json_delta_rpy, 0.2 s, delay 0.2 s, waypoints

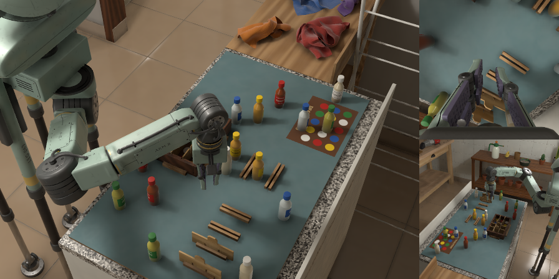R 663 -14 142, -1 0 -100, 84 54 0, 20. Base. Camera 1096 -781 1273, -33 58 -74, 87 49 0

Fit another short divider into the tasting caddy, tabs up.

{"arm": {"position": {"x": 38.0, "y": -59.2, "z": 0.4}, "rotation": {"roll": 0.0, "pitch": -0.1, "yaw": 30.3}}, "base": {"forward": -0.4, "left": 0.3, "turn_left": 0.0}}
